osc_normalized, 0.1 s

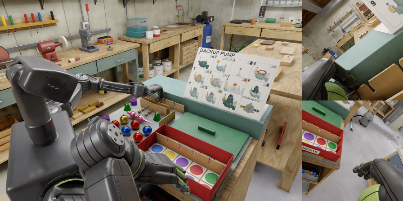R 218 -258 1124, 0 0 -100, 100 0 0, 96, tips 15 -12 123, 21 106 124, 4 106 125, -13 107 122, -28 104 102. L 651 425 929, 45 17 -88, -82 -32 -48, 0, tips 15 -39 124, 23 -54 125, 6 -54 125, -10 -40 64, -21 -40 58. Base. Camera 72 -526 1531, 41 77 -48, 87 -49 -3

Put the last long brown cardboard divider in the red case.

[0.000, 0.000, 0.000, 0.000, 0.000, 0.000, -1.00, 0.000, 0.000, 0.000, 0.000, 0.000, 0.000, 0.000, 0.000, 0.000, 0.000, 0.000, 0.000, 0.000, 0.000, 0.000, 0.002, 0.001, 0.064, 0.000, 0.000, 0.000, 1.00, 0.000, 0.000, 0.000, 0.000, 0.000, 0.000, 0.000, 0.000, 0.000, 0.000, 0.000, -0.008, 0.006, 0.000, -0.009, 0.000, 0.000, 0.000]
